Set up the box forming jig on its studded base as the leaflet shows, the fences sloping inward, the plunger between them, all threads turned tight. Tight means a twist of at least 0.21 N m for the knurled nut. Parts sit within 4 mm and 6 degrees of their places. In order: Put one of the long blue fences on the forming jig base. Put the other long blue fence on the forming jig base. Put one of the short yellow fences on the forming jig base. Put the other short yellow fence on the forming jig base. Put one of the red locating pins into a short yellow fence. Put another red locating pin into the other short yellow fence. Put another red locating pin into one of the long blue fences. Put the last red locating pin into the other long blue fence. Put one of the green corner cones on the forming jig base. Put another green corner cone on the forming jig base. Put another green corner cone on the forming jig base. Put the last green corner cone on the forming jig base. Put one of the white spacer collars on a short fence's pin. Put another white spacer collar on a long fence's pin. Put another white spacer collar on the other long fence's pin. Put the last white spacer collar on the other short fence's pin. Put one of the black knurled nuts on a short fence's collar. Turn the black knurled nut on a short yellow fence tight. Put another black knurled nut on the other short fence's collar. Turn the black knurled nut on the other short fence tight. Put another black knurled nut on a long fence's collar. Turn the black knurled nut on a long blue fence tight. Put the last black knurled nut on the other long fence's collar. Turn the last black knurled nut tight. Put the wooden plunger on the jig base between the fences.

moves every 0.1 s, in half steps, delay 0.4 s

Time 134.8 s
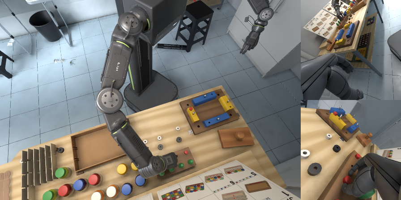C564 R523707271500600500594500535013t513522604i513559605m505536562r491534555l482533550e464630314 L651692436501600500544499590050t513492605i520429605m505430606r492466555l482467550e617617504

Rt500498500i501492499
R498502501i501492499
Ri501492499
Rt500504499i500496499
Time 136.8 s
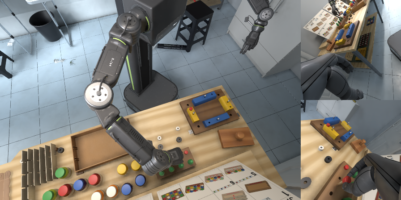C564 R529688275500600499594500534006t513524604i513549605m506537554r492534549l482533544e458621314 L651692436501600500544499590050t513492605i520429605m505430606r492466555l482467550e617617504

R604498582499504498500e559496489
R604498582e571494488
R604498582500504500500
R604496582500504500500
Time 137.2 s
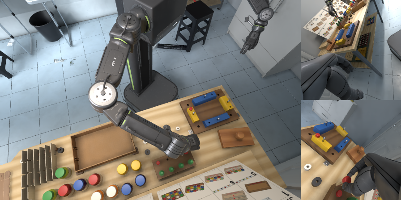C564 R547685289500600500595500531007t513524604i513549605m506538553r492536548l482535543e462620313 L651692435501600500544499590050t513492605i520429605m505430606r492466555l482467550e617617504

R604496582499504498500
R604498582501504498500
R604498582e602492511
R604498580499504498500
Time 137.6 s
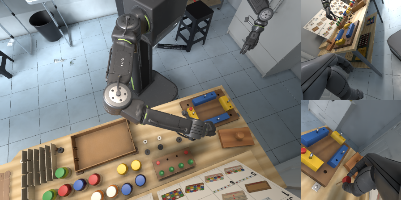C564 R566685304499600500596501529007t513524604i513549605m506538553r492536547l482535543e474619311 L651693436501600500544499590050t513492605i520429605m505430606r492466555l482467550e617618504

R602498581499504498500
R602500581499504498500
R602504581499504498500
R599514578499504498500e610510548
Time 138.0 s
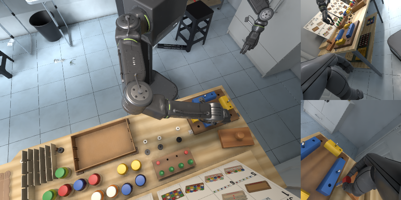C564 R585685318499600500596500527007t513524604i513549605m506538553r492536547l482535543e491618311 L651692436501600500544499590050t513492605i520429605m505430606r492466555l482467550e617618504

R591524571499506498500
R568538555
R544544534
R521534515
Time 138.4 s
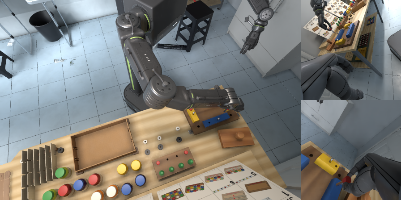C564 R604686333499600500597500525007t513524604i513549605m506538553r492536547l482535543e510617316 L651693436501600500544499590050t513492605i520429605m505430606r492466555l482467550e617617504

hold
hold
hold
hold
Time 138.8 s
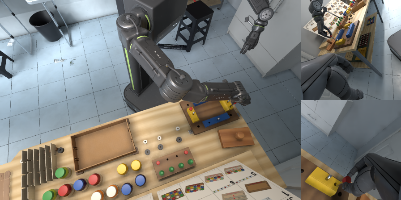C564 R616692342500600500597500523007t513524604i513549605m506538553r492536547l482535543e524621324 L651693436501600500544499590050t513492605i520429605m505430606r492466555l482467550e617617504

hold
R496500499
R495500497
hold
R496498499
hold
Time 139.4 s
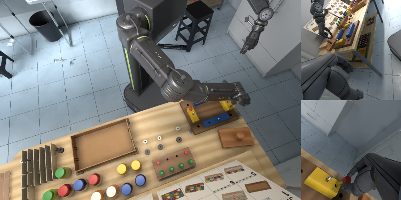C564 R617693342500600500597500522007t513524604i513549605m506538553r492536547l482535543e526622326 L651693436501600500544499590050t513492605i520429605m505430606r492466555l482467550e617617504

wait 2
R498498501
hold
R501500502
hold
R498502501
hold
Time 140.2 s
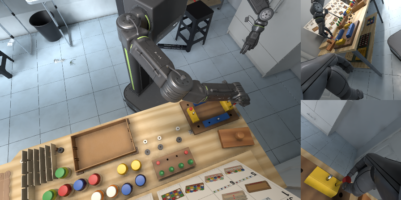C564 R617694342500600500597500522007t513524604i513549605m506538553r492536547l482535543e525623325 L651693436501600500544499590050t513492605i520429605m505430606r492466555l482467550e617617504

R496502501
R496502501
R498502501
R498502501
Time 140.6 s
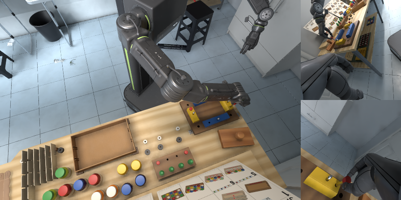C564 R617694342500600500597500522007t513524604i513549605m506538553r492536547l482535543e526623326 L651693436501600500544499590050t513492605i520429605m505430606r492466555l482467550e617617504

hold
R496502501
R496504501
R496506499
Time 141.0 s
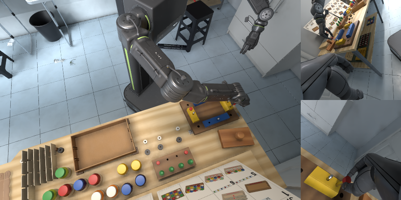C564 R617695342500600500597500522007t513524604i513549605m506538553r492536547l482535543e526623326 L651693436501600500544499590050t513492605i520429605m505430606r492466555l482467550e617617504

R498508501
R498510501
R498512501
R496512501
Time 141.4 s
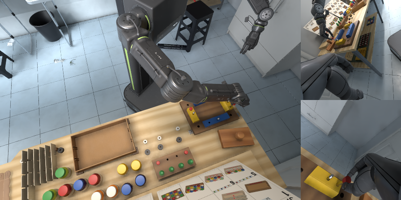C564 R617696342500600500597500522007t513524604i513549605m506538553r492536547l482535543e526624326 L651693436501600500544499590050t513492605i520429605m505430606r492466555l482467550e617617504

R496512501
R496512501499500498500
R498512499
R498512501
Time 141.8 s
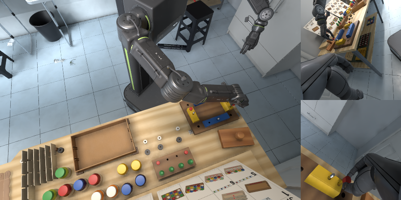C564 R617698342500600500597500522007t513524604i513549605m506538553r492536547l482535543e526625326 L651693436501600500544499590050t513492605i520429605m505430606r492466555l482467550e617617504

R498510501
R496512501
R496512499
R496512499
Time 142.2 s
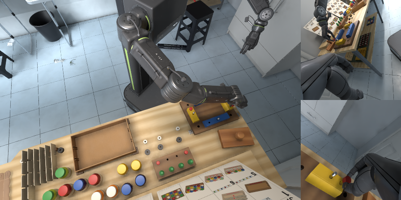C564 R617700342501600500597499522007t513524604i513549605m506538553r492536547l482535543e526627327 L651693436501600500544499590050t513492605i520429605m505430606r492466555l482467550e617617504

R498510501
R496510501
R496510501
R496508501
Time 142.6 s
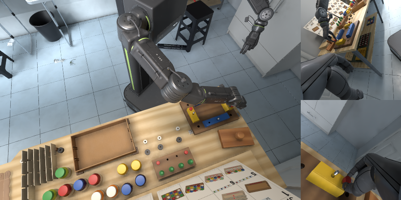C564 R617703342501600500597499522007t513524604i513549605m506538553r492536547l482535543e526629327 L651693436501600500544499590050t513492605i520429605m505430606r492466555l482467550e617617504

R498506501
hold
hold
hold
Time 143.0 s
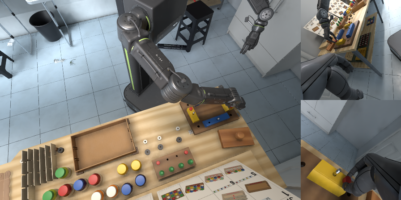C564 R617705342501600500597499522007t513524604i513549605m506538553r492536547l482535543e526630328 L651693436501600500544499590050t513492605i520429605m505430606r492466555l482467550e617617504

Rt500506499i501494498
Rt500501500i500499500
Rt500499500i500501500
Rt500499500i500502500
Rt500498500i500502500
Rt500497500i499503500
Rt500493500i499509500m500499504r500500501l500500502
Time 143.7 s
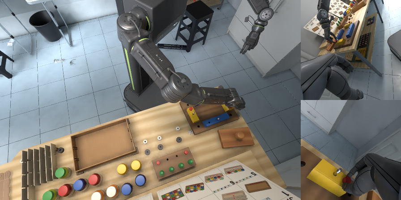C564 R617705342501600500597499522009t513523604i513551606m506538553r492536547l482535543e527631328 L651693436501600500544499590050t513492605i520429605m505430606r492466555l482467550e617617504

Rt500495500r500497503l500499502
Rt500498500i500506500m500499506r500498505l501498505
Rt500501500m500500505r500500504l500500503
Rm499500505r500500503l500500502
Rl500500501
R496488501r500500502l500500501e500490500
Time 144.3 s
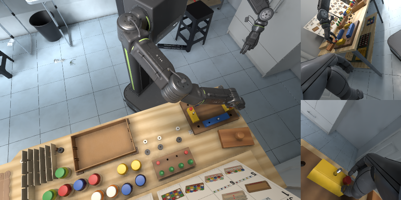C564 R617706342501600500597499522018t513517604i512559606m506537556r492535549l482534544e527631328 L651693436501600500544499590050t513492605i520429605m505430606r492466555l482467550e617617504

R496470501m500500501r500500502l500500501e497478495
R484452488l500500501e485468481
R461444469500498500500l500500501e462464464
R436448446500496500500l501499502e438468452
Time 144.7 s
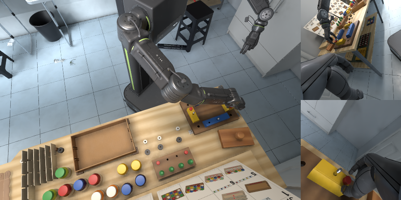C564 R617706342501600500597499522018t513518604i513561606m505536561r492534553l482533547e527631328 L651693436501600500544499590050t513492605i520429605m505430606r492466555l482467550e617617504

R415464429502494499500e418480449
R404480417502494501500
R399492413501494502500
R399500413501494502500
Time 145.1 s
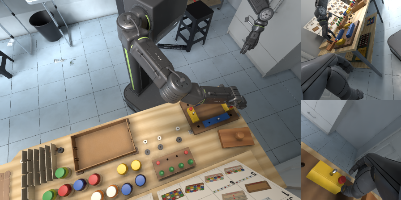C564 R615699340501600500597499523018t513518604i513561606m505536562r492534555l482533549e524626325 L651693436501600500544500590050t513492605i520429605m505430606r492466555l482467550e617617504

R399502413500494500500
R398504411501494502500e413510481
R396504411501494502500e418508486
R399504413e423506491
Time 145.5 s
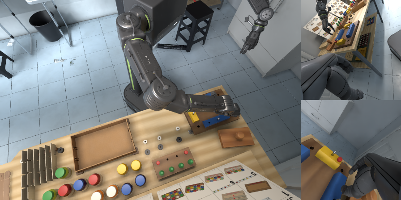C564 R599694326501600500597499526018t513518604i513561606m505536562r492533555l482532550e508623316 L651692436501600500544499590050t513492605i520429605m505430606r492466555l482467550e617617504

R399502413500496500500e427512496
R399502413500494500500e434512501
R401502412e443510502
R404504416501496502500e453506504
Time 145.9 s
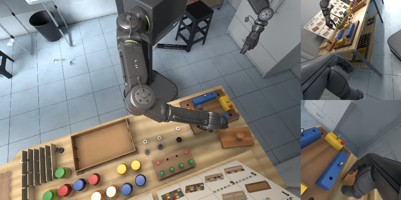C564 R582695310501600500596499529018t513518604i513561606m505536562r492533555l482532550e491625312 L651693436501600500544499590050t513492605i520429605m505430606r492466555l482467550e617617504

R409504420501496502500e466504503
R420502432
R436500446500496500500
R457500464
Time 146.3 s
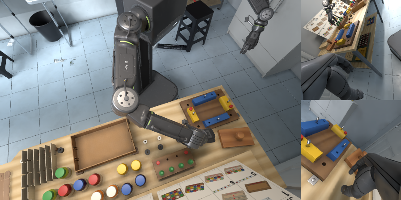C564 R564695294501600500595499532018t513518604i513561606m505536562r492533555l482532550e478626312 L651692436501600500544499590050t513492605i520429605m505430606r492466555l482467550e617617504

R477500481
hold
hold
hold
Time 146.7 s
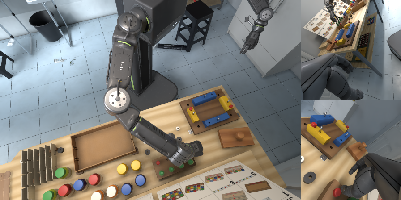C564 R549696282501600500594499534018t513518604i513561606m505536562r492533555l482532550e472627312 L651692436501600500544499590050t513492605i520429605m505430606r492466555l482467550e617617504

hold
hold
hold
R501500504
hold
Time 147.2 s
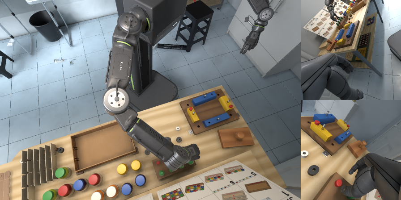C564 R547696279500600500594500535018t513518604i513561606m505536562r492533555l482532550e472627312 L651692436501600500544499590050t513492605i520429605m505430606r492466555l482467550e617617504

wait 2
R498500501500494500500
R498504501500488500500
R499510502498482501500
R501518502498480501500
R498532501498484501500
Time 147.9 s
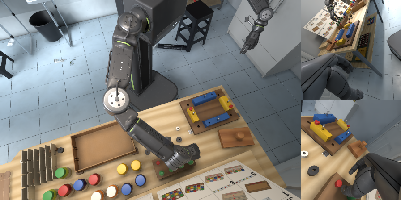C564 R547696279500600500594500535018t513518604i513561606m505536562r492533555l482532550e472627312 L651692436501600500544499590050t513492605i520429605m505430606r492466555l482467550e617617504

R499546502
R498546501
R499538502
R498520501500500500500
